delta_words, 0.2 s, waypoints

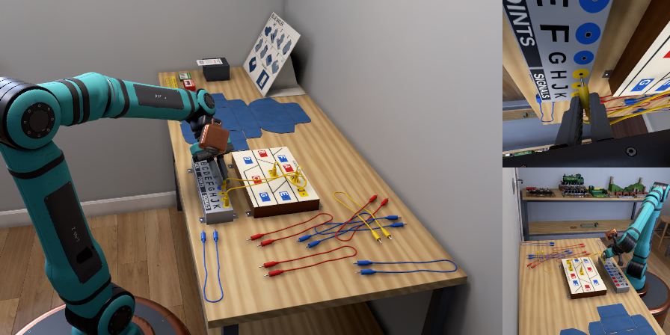R -73 721 1146, 33 77 -55, 85 0 52, 11. Camera 1604, 0 51 86, 100 -1 0

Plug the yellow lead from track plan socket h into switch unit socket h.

R right 2 down 8 near 5 tipaway 0 close 11
